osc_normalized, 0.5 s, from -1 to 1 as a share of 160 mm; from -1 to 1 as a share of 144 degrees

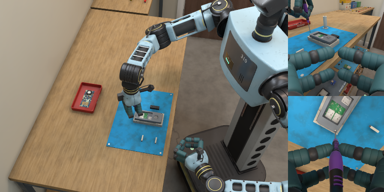R 522 -46 82, 3 1 -100, -4 100 1, 3, tips 18 -10 107, 19 9 107, -19 5 109, -19 -4 109. L 375 142 76, 11 -99 -12, -99 -11 0, 3, tips 19 10 109, 19 -10 109, -19 -10 109, -19 10 109. Base. Camera 707 680 1135, -19 -59 -79, -95 31 0

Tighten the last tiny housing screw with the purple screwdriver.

[-0.078, 0.078, 0.014, 0.000, 0.002, 0.412, 1.00, 0.000, 0.000, 0.000, 0.000, 0.000, 0.000, 0.000, 0.000, 0.000, 0.000, 0.000, 0.000, 0.000, 0.000, 0.000, 0.000, 0.000, 0.000, 0.94, 0.000, 0.000, 0.000, 0.000, 0.000, 0.000, 0.000, 0.000, 0.000, 0.000, 0.000, 0.000, 0.000, 0.000, 0.000]
